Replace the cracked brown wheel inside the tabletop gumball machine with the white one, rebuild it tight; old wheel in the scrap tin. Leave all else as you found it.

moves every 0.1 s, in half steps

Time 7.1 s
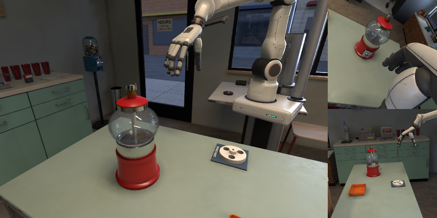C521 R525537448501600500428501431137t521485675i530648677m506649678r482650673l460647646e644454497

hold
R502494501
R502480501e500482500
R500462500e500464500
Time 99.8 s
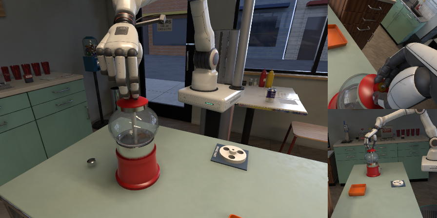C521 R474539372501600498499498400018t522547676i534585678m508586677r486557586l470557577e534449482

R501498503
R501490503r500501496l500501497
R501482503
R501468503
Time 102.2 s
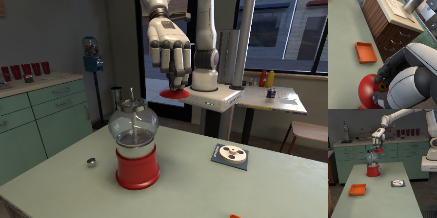C521 R508537380499600496534497406018t522547676i534585678m509586677r486560579l469560572e547443494

R573568522500478500500
R563578519501482498500
R552588514499484497500
R538596511499488497500
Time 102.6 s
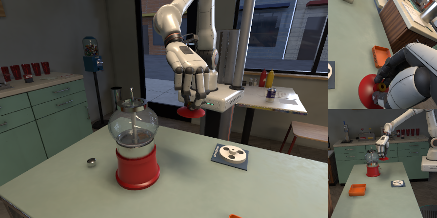C521 R521555384500600496547497412018t522547676i534585678m509586677r486560579l469560572e548443493

R525600508500492500500
R513604505500496500500
R504604505
R500604504
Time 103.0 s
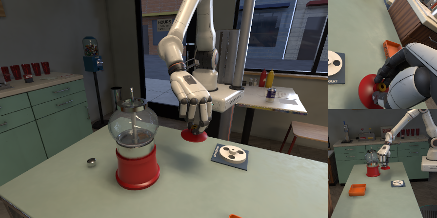C521 R524578385500600497549497413018t522547676i534585678m509586677r486560579l469560572e543446483

R498604503498500499500
R499596502
R497584501
R499562502
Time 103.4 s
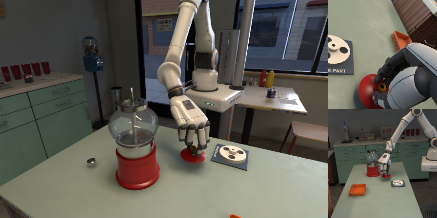C521 R524599385501600497550497413018t522547676i534585678m509586677r486560579l469560572e535453470

R496540502
R499516502
R499502502
hold
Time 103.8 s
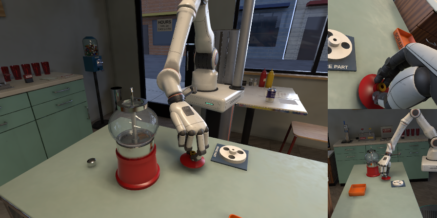C521 R524603385500600497549497413018t522547676i534585678m509586677r486560579l469560572e533456467

hold
R499506502
R499514502501500498500
R499516502
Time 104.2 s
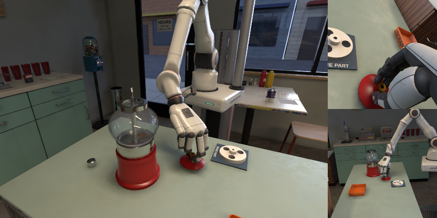C521 R524604385501600497550497413018t522547676i534585678m509586677r486560579l469560572e532457466

R498514503
R500508504
R501502503
hold
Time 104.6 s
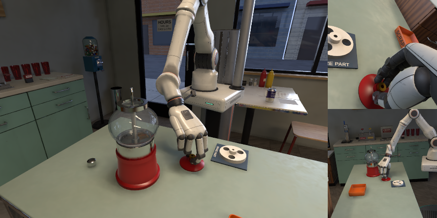C521 R524606385501600497549497413018t522547676i534585678m509587677r486560579l469560572e532458464

hold
Rt502521494i498489497m500490496r500501500
Rt500507498i499496499m500496499
Rt500499500i500501500m500501500r500499500
Rt500499500m500501500r500499500
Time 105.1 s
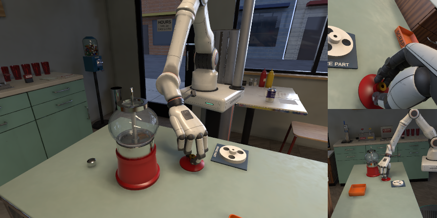C521 R524606385501600497549497413020t521546676i534586678m509587678r486560579l469560572e532458464

Rt500499500i500502500m500502500
Rt500498500i500502500m500502500
Rt500494500i500506500m500506500r500500502l500499502
Rt500488500i499511500m500511500r500499502
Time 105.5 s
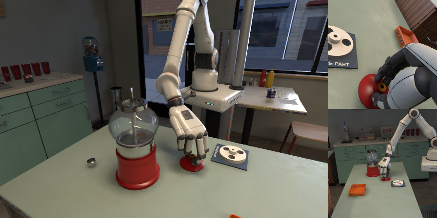C521 R524606385501600497549497413029t521542676i534592678m509593678r486560581l468559573e532458464

Rt500487500i500509500m500508500r500498508l501497507
Ri500504500m500503500r500499506l502496506
R501496503t500498500i500501500m500501500r500499504l501498507
R501480503t500496501i500506500m500506500r500500503l501499505
